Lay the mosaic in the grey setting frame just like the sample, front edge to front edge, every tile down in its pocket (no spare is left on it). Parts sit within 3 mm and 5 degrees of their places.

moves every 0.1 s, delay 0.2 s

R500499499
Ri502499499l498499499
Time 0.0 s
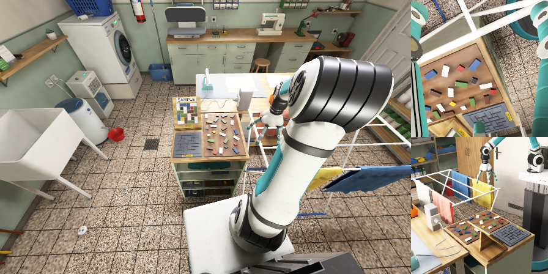C551 R582651379500600500403500476158t500410647i585472647m553573647r447573647l415472647e551535298

Ri510497495l490497495
Ri519494489l481494489
Ri518494489l482494489
Ri516495489l484495489
Ri511496491l489496491
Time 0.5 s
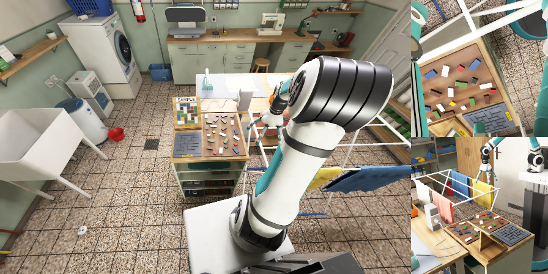C551 R582651379500600500403500476158t500410647i598468640m553573647r447573647l402468640e550535298

Ri507498494l493498494
hold
hold
Rt500504500m498497500r502497500
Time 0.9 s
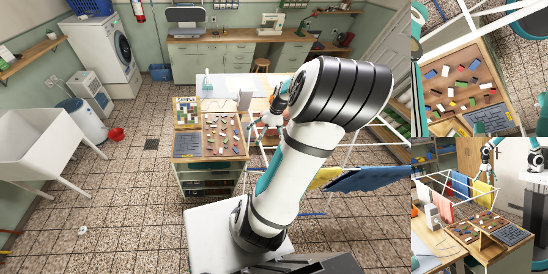C551 R582651379500600500403500476158t500410647i612464630m553573647r447573647l388464630e550535298

R500498499t500507500m496494500r504494500
Rt500510500m494492500r506492500
Rt500510500m494492500r506492500
Rt500508500m494492500r506492500
R501499499t500506500m494492500r506492500
Rt500505500m494491500r506491500
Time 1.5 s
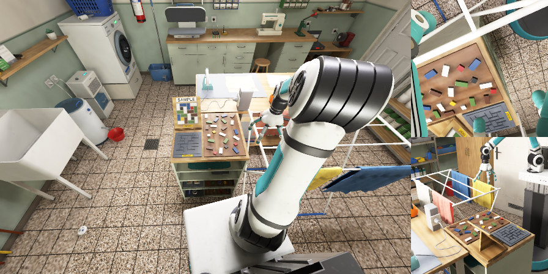C551 R582650379500600500403500476142t500421647i612464629m546564647r454564647l388464629e550535298

Rt500506500m494491500r506491500
Rt500507500m494491500r506491500
R500499498t500508500m493491500r507491500
Rt500508500m493491500r507491500
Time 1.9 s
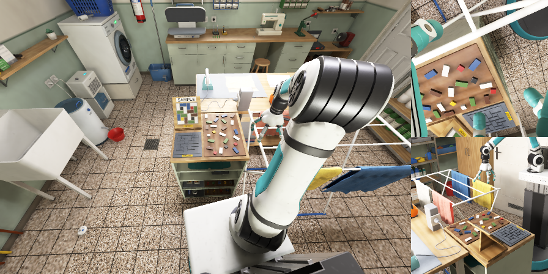C551 R582650379500600500403500476119t500429647i612464629m539553647r461553647l388464629e550535298

Rt500508500m493491500r507491500
Rt500508500m493491500r507491500
Rt500508500m493491500r507491500
Rt500508500m493491500r507491500
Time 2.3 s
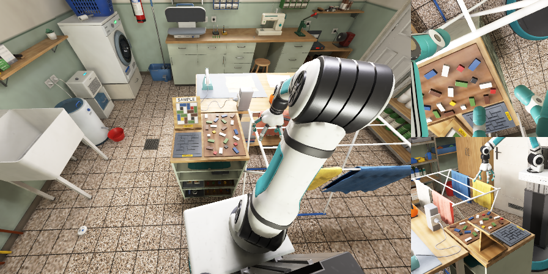C551 R582650379500600500403500476095t500439647i612464629m531543647r469543647l388464629e550535298

Rt500509500m493490500r507490500
Rt500510500m493490500r507490500
Rt500511499m493490499r507490499 B502502500
Rt500511499m496495499r504495499 B511510500
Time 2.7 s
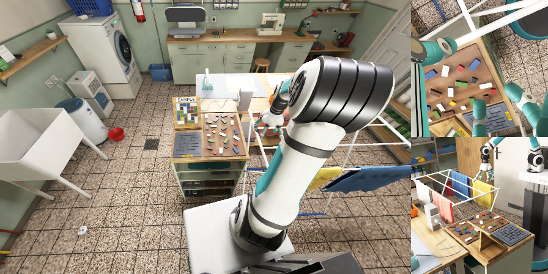C551 R582650379500600500403500476070t500450647i612464629m523532647r477532647l388464629e550535298

R499499499t500511500m497495500r503495500 B522522500
Rt500511500m497496500r502496500 B531531500
Rt500511500m498497500r502497500 B533533500
Rt500505498i499500501m496495498r504495498l501500501 B530530500
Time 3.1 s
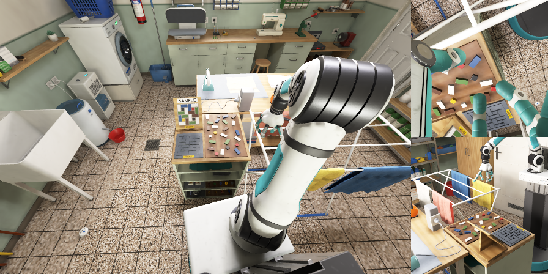C551 R581650379499600500403500476046t500464646i612464629m517523647r483523647l388464629e548535299

Rt500501500i501500500m500499500r501499500l499500500 B522522500
Rt500502500 B511510500
Rt500505498i499500501m497496498r503497498l501500501 B508501500
Rt500515493i496501503m492489494r508489494l504501503 B515498500
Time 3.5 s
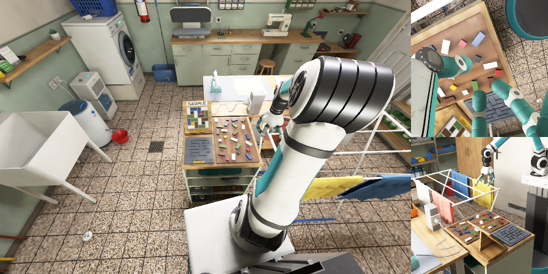C551 R583650378500600500403500476033t500472646i613463629m514519646r486519646l387463629e552535296

R501500502t500500501i501500499m501502501r499501501l499500499 B528498500
Rt500499501i501500499m500501500r499500500l499500499 B537498500
Rt500493504m505507503r495507503 B541498500
Ri504499496l496499496 B539498500
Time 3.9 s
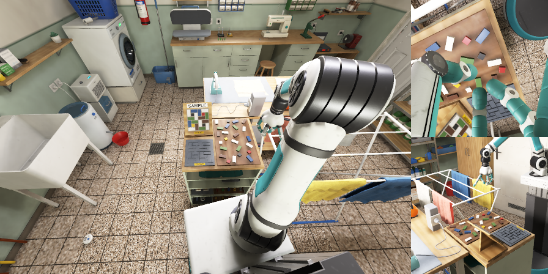C551 R582650379500600500403500476018t500482642i609465633m510513643r490513643l391465633e549535300

B532498500
B521499500
Ri502499497l498499498 B509500500
hold
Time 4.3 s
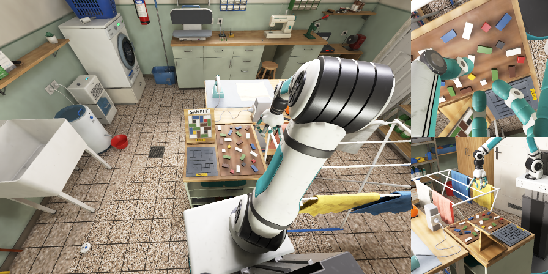C551 R582650378500600500403500476033t500475646i610465632m514520646r486520646l390465632e551535296

hold
Ri502499498l496499496
Ri505498496
hold
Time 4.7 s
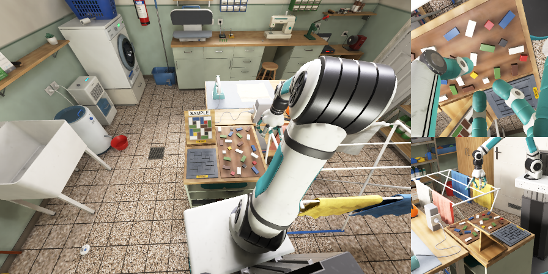C551 R582650378500600500403500476034t500475646i608465633m515520646r485520646l390465632e550535297

Rl496498496
hold
Rl497499497
Rl500500499
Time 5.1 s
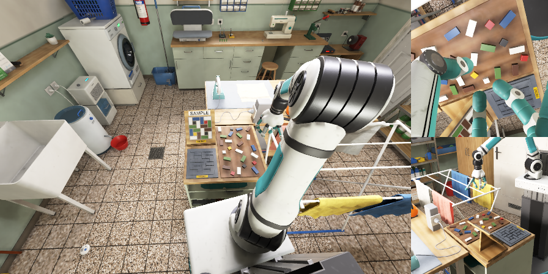C551 R582650379500600500403500476034t500475646i612464630m515520646r485520646l389464631e550535297

R500499500
R502500508l498499498
R504503517500501500500
R506515527500502500500l496499496
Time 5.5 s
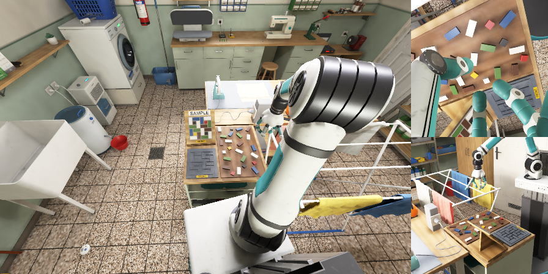C551 R582650379500600500403500476034t500475646i613463629m515520646r485520646l390464632e550535298

R507528533500503500500l499500499
R507543531500503500500
R505553524
R503559515501501500500
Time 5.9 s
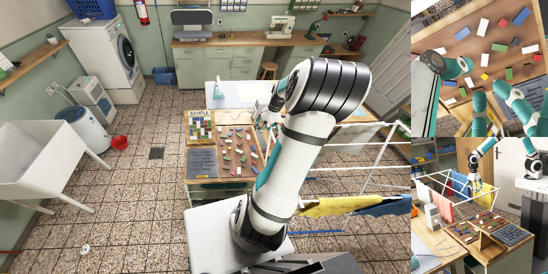C551 R584657390500600499402500479034t500475646i613463629m515520646r485520646l387463629e554540309

R502560509
R502560505
R501558503
R501550501501501499500
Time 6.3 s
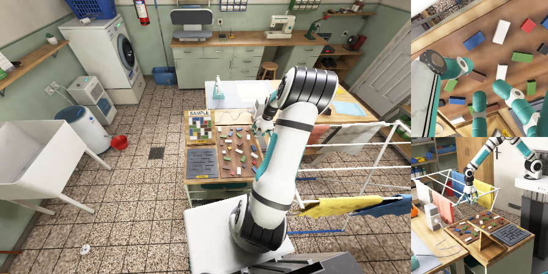C551 R586682398500600499402499481034t500475646i613463629m515520646r485520646l387463629e560553325

R500540500
R500528499
R500518498501500500500
R500508498
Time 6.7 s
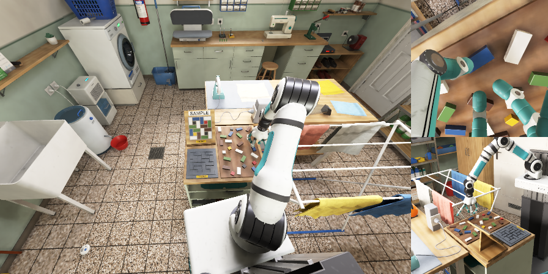C551 R586704399500600499402500482034t500475646i613463629m515520646r485520646l387463629e563565336

R500502499
hold
hold
R499506500t500501500m499499500r500499500
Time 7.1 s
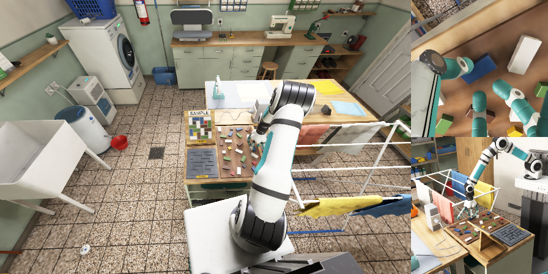C551 R586709399500600500402500482034t500475646i613463629m515520646r485520646l387463629e564568338

R498513500500501500500t500505500m497496500r503496500
R499510500t500508500m495494500r505494500
R500502500t500510500m494492500r506492500
Rt500502499i499500501m499498499r501498499l501500501
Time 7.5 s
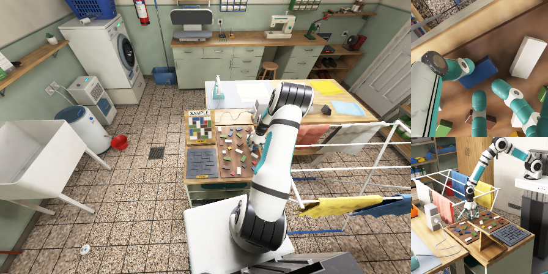C551 R586713399500600499402500483029t500478647i613463629m513518646r487518646l387463629e564570339

Rt500506497i496501503m497495497r503495497l504501503
Rt500506497i494502505m497495497r503495497l505501504
Rt500506498i494502505l505502504
Rt500505498i496502504m497496499r503496499l505502504
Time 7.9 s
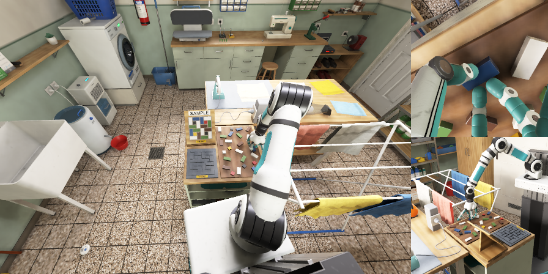C551 R586713399501600499401500483014t500486645i610464631m509512645r491512645l390464631e564570340

Rt500506497i495502504m497495498r503495498l505502504
R500498499i494502505m497495497r503495497l505502504
R500495499t500507496m497494496r503494496l505502504
R499488499t500508495i495501503m496494496r504494496l506502504
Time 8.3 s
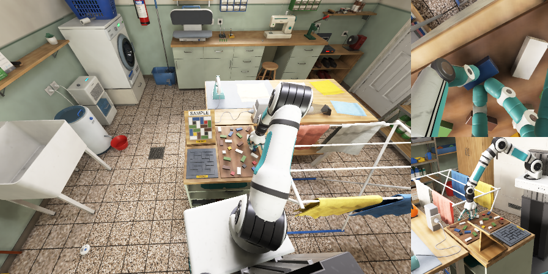C551 R586713399500600500402500483012t500486645i605466636m508512646r492512646l395466635e564570340

R493481498500502500500t500509495i498501501m496493496r504493496l507502504
R473481496500510500500t500510494i498501501l506502504
R453485494500518500500t500511494i496502503m496492495r504492495l505502503
R440491493500525500500t500512493i494502503m495492495r505492495l505501503
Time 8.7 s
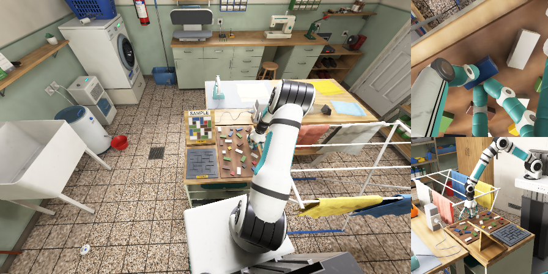C551 R583707399500600500401500486011t500486645i599468640m507512645r493512645l403469641e563567338

R435496492500531500500
R434499492500535501500i496501502m495491495l504501502
R436499492500537501500i496501502
R438499492500538501500
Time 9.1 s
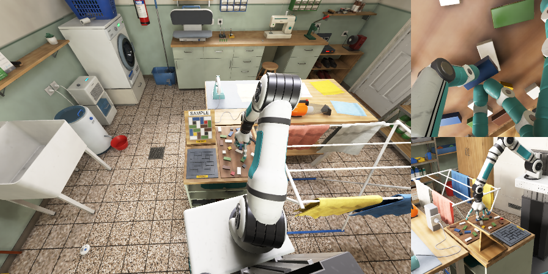C551 R557704396501600500404501526011t500486645i593470643m507512645r493512645l408470644e551561336

R439499492500538500500
R439499492500538500500
R438499493500538501500
R438499493500536501500
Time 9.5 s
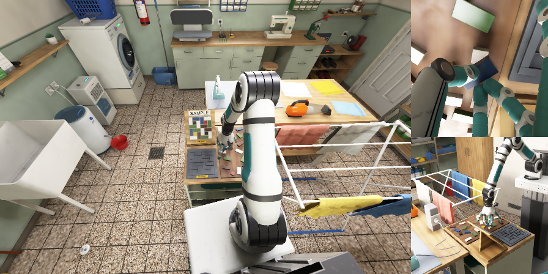C551 R530704393501600500433501574011t500486645i590471645m507511645r493512645l410471645e536558335

R437500492500533501500
R442501493500527501500
R451502494500521501500
R466505496500514501500
